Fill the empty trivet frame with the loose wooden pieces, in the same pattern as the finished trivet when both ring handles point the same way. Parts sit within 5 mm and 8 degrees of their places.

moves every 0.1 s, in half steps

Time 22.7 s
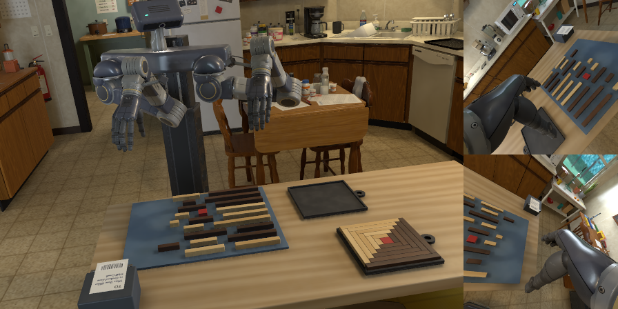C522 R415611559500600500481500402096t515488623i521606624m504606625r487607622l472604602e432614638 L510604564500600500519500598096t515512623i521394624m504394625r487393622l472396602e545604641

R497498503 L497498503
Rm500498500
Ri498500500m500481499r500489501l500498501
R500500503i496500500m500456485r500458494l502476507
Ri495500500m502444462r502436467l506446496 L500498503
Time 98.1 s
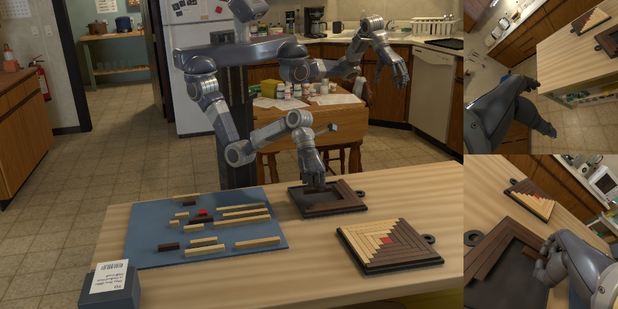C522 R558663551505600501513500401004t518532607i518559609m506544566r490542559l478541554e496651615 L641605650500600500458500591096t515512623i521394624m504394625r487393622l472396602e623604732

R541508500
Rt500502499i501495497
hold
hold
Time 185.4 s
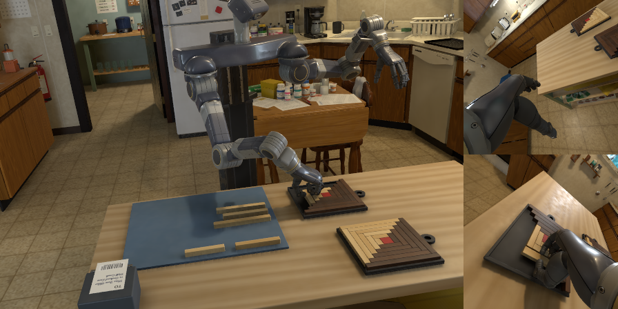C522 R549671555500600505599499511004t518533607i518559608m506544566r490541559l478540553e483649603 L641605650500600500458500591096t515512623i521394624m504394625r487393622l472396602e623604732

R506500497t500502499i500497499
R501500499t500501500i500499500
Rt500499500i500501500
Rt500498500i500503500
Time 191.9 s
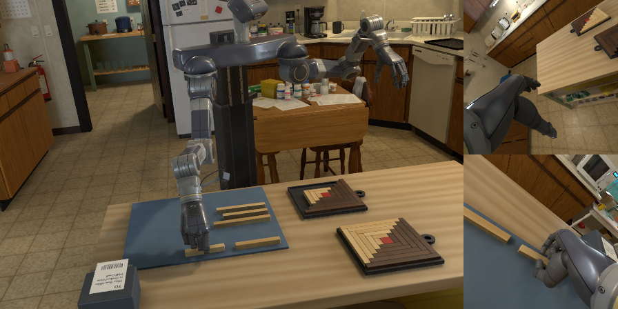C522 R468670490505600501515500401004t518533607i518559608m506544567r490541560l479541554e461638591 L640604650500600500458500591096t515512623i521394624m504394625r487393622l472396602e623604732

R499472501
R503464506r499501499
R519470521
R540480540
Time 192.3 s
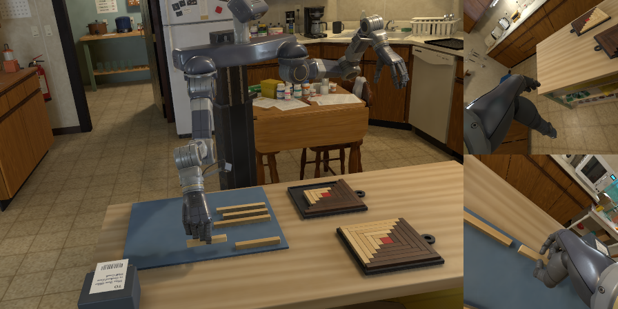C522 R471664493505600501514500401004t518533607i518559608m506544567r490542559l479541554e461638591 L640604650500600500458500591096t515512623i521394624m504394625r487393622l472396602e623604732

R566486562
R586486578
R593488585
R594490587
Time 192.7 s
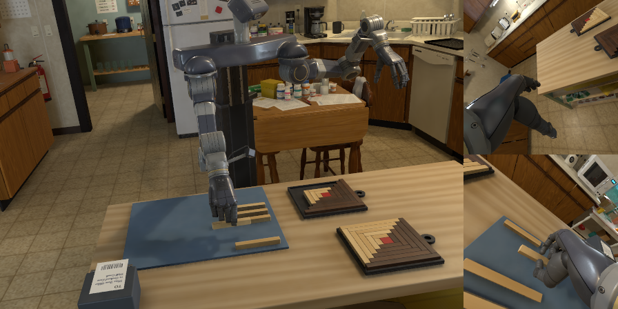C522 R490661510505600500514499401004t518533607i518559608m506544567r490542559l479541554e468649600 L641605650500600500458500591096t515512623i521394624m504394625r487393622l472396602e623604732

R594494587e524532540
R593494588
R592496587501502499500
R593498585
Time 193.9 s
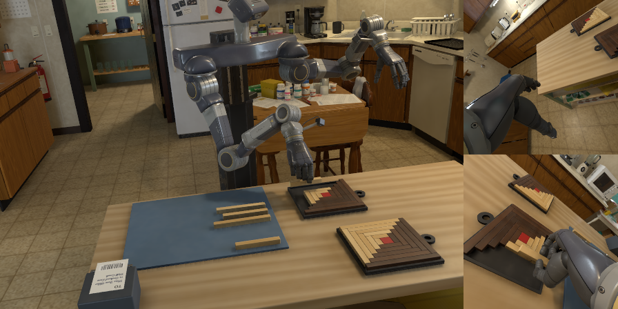C522 R551662567506600501513500401004t518533607i518559608m506544567r490542559l479541554e488658621 L641605650500600500458500591096t515512623i521394624m504394625r487393622l472396602e623604732

R559508557
R541508541
R519506521
hold
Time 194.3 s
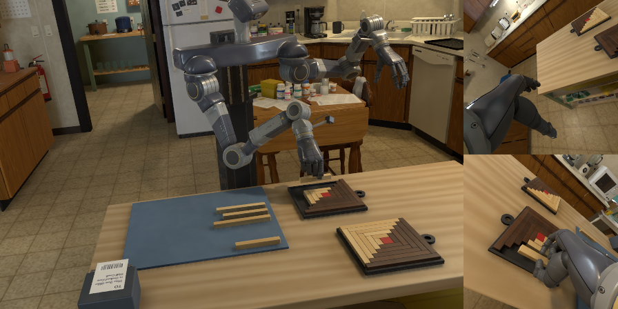C522 R559663575506600501513500401004t518533607i518559608m506544567r490542559l479541554e492657623 L641605650500600500458500591096t515512623i521394624m504394625r487393622l472396602e623604732

hold
R497498500
hold
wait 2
R494498500
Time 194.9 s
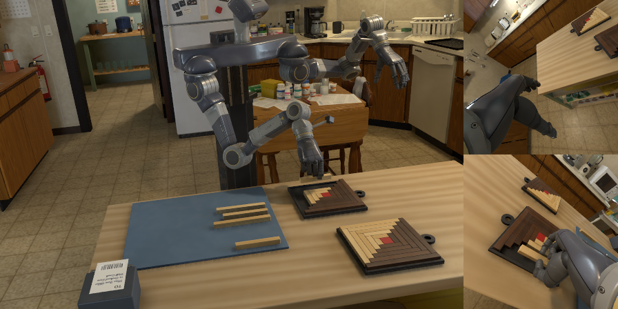C522 R559663575506600501513500401004t518533607i518559608m506544567r490542559l479541554e492657623 L641605650500600500458500591096t515512623i521394624m504394625r487393622l472396602e623604732

hold
hold
R499498501
hold
R499506493500502500500
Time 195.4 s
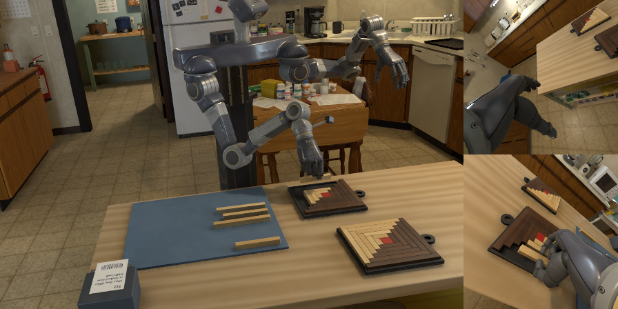C522 R559663574506600501513500401004t518533607i518559608m506544567r490542559l479541554e492657623 L641605650500600500458500591096t515512623i521394624m504394625r487393622l472396602e623604732

R498522477500504497500
R497530473500504497500
R498528486
R502520496
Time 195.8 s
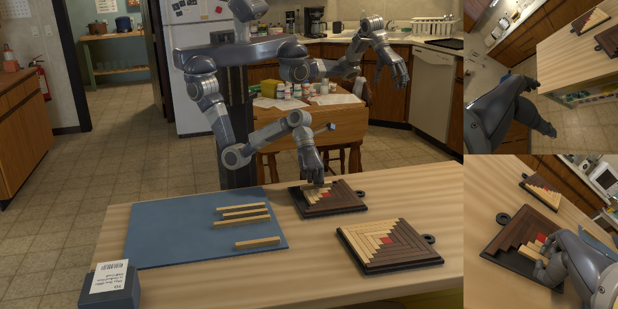C522 R559669570507600501511500401004t518533607i518559608m506544567r490542559l479541554e490658623 L641605650500600500458500591096t515512623i521394624m504394625r487393622l472396602e623604732

R503512497
R503504494
R503500494
R502500496t500501499i500498499
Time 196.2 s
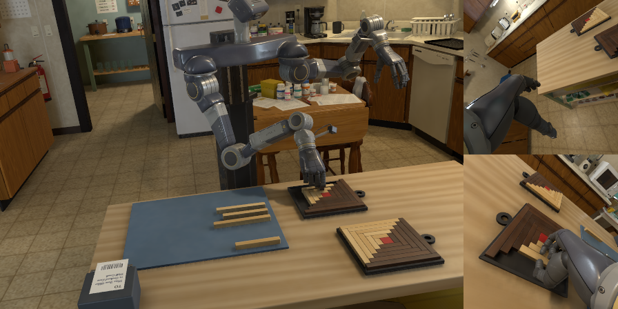C522 R560671569507600501511500401004t518532607i519559608m506544567r490542559l479541554e491658623 L641605650500600500458500591096t515512623i521394624m504394625r487393622l472396602e623604732

Rt500500499i500500501
R500498500t500498500i500502500
Rt500497501i500503500
Rt500495502i499505500
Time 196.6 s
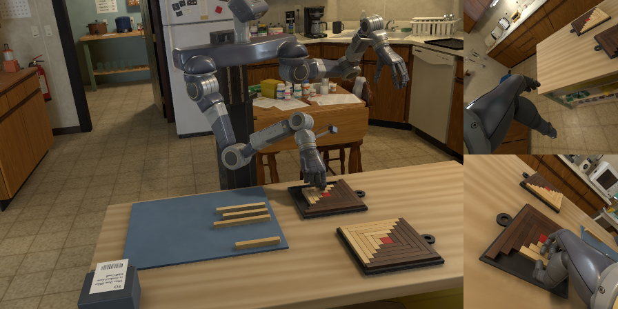C522 R561671569507600501511500401006t517531607i518561608m506544567r490542559l479541554e491658623 L641605650500600500458500591096t515512623i521394624m504394625r487393622l472396602e623604732

Rt500498500i499504500m500500502r500500502l500500502
Ri499504500
Ri500502500
Rm500500503r500500502l500499502
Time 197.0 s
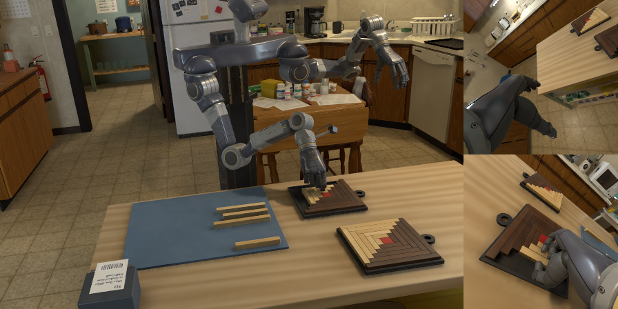C522 R561671569507600501511500401011t517529607i518565608m506544569r490542561l478541555e491658623 L641605650500600500458500591096t515512623i521394624m504394625r487393622l472396602e623604732

Rm500500504l501498503
Rm500500504r500500502
Rm500500503r500500502l501499502
hold
R497494500r500499501
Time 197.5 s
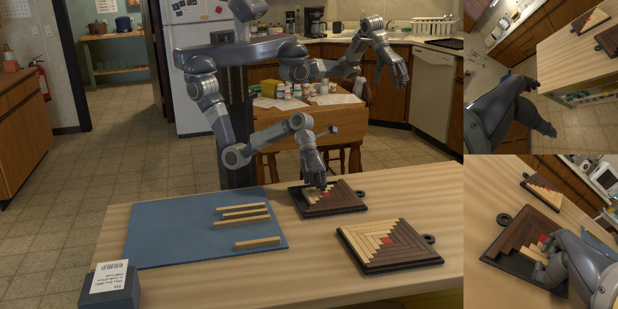C522 R561671569507600501511500401011t517529607i518565608m506543574r490542564l479539559e491658623 L641605650500600500458500591096t515512623i521394624m504394625r487393622l472396602e623604732

R499484501r500499501l500500501
R489480491
R473480471r500499501
R453482443
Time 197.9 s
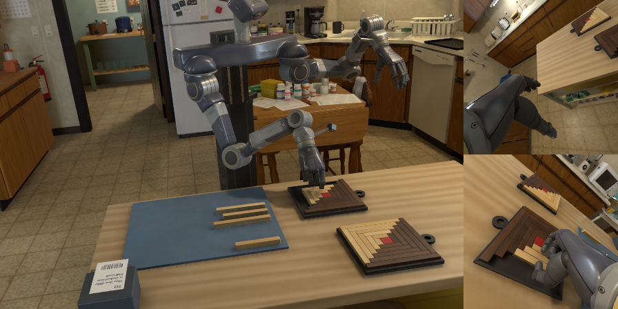C522 R559668567507600501511500401011t517529607i518565608m506543574r490541565l479539559e491657621 L641605650500600500458500591096t515512623i521394624m504394625r487393622l472396602e623604732

R436482420500500500500r500500501
R424482407
R421486404499498501500e473488459
R423490405
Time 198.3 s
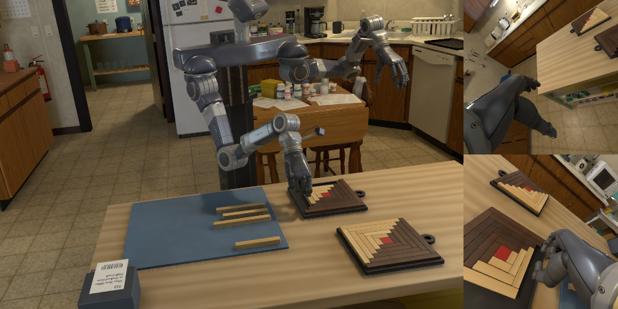C522 R543664546506600501512500401011t517529607i518565608m506543574r490540566l479539560e486655614 L641605650500600500458500591096t515512623i521394624m504394625r487393622l472396602e623604732

R423490405
R423494405499500501500
R423496405
R423498405500498500500
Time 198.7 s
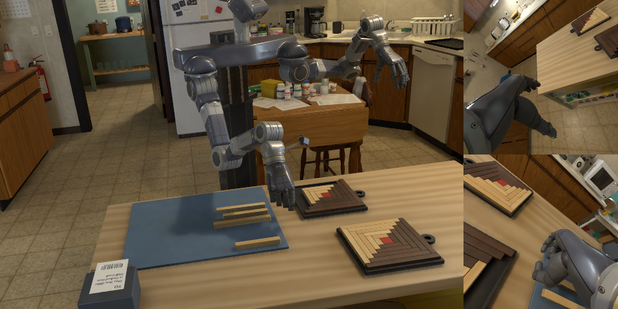C522 R527663524505600501512500401011t517529607i518565608m506543574r490540566l479539560e481650605 L641605650500600500458500591096t515512623i521394624m504394625r487393622l472396602e623604732

R421500404
R424504407499500501500
R429506415
R442508431497500500500
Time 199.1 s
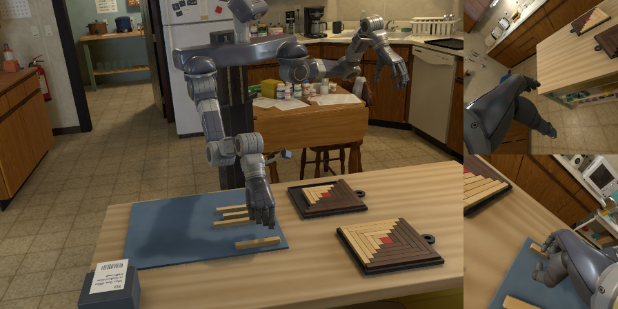C522 R511664503504600502513501401011t517529607i518565608m506543574r490540566l479539560e477642595 L641605650500600500458500591096t515512623i521394624m504394625r487393622l472396602e623604732

R457508447
R473508468
hold
R497500500
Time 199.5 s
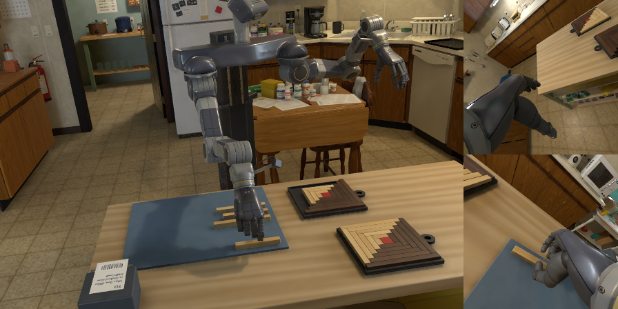C522 R504665495504600501513500401011t517529607i518565608m506543574r490540566l479539560e475637591 L641605650500600500458500591096t515512623i521394624m504394625r487393622l472396602e623604732

hold
hold
R500512503500498500500
R498524504
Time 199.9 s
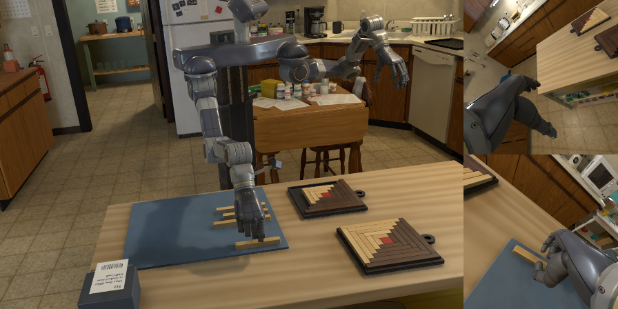C522 R505667495504600501514500401011t517529607i518565608m506543574r490540566l479539560e475638592 L641605650500600500458500591096t515512623i521394624m504394625r487393622l472396602e623604732

R498526504
R497520503
R499512501
R499504501
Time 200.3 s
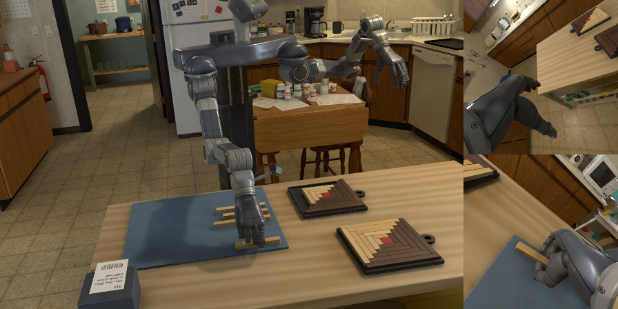C522 R505671495504600501514500401011t517529607i518565608m506543574r490540566l479539560e475639593 L641605650500600500458500591096t515512623i521394624m504394625r487393622l472396602e623604732

R499500501
Rt500504500i500496500
Rt500505500i500495500
Ri500495500
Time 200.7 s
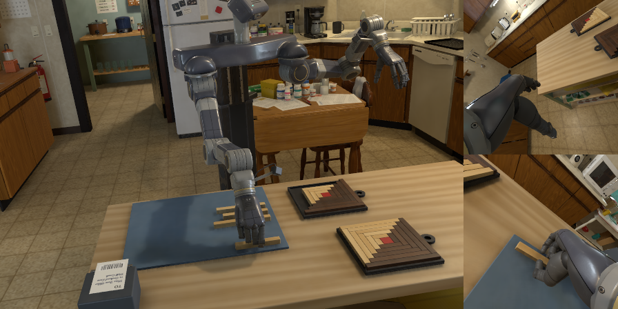C522 R505671495504600501514500401005t517532607i518562608m506543574r490540566l479539560e475639593 L641605650500600500458500591096t515512623i521394624m504394625r487393622l472396602e623604732

Ri501495500
Ri501495500
Rt500498499i500498499
Rt500501498i500498498m500500498r500500498l500501498
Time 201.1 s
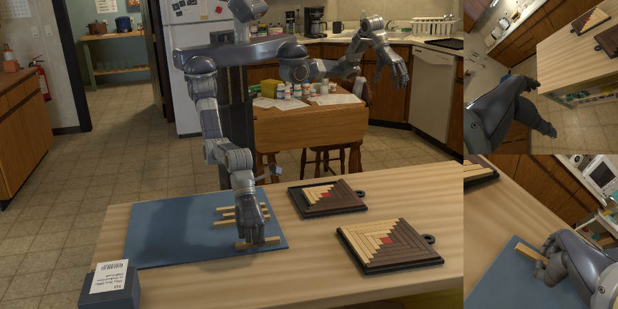C522 R505671495504600501514500401005t517532607i518559608m506543574r490540566l479539560e475639593 L641605650500600500458500591096t515512623i521394624m504394625r487393622l472396602e623604732

Rm500500497r500500497l501500497
Rt501504499i501497499m500500497
Rm500500497r500500497l501500497
Rm500500497r500500497
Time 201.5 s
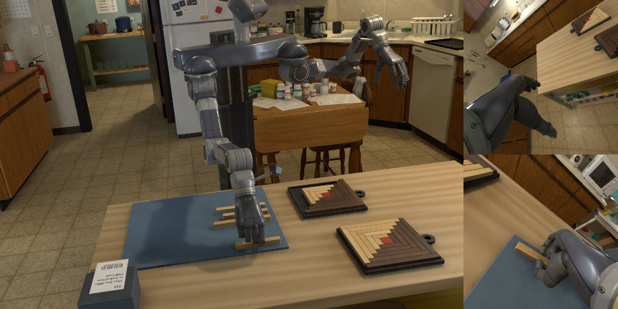C522 R505671495504600501514500401004t518532607i519559608m507544570r490540563l479539557e475639593 L641605650500600500458500591096t515512623i521394624m504394625r487393622l472396602e623604732

Rm500500497
Rt500503498m500500497r500501498l500501498
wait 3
R497502503
hold
hold
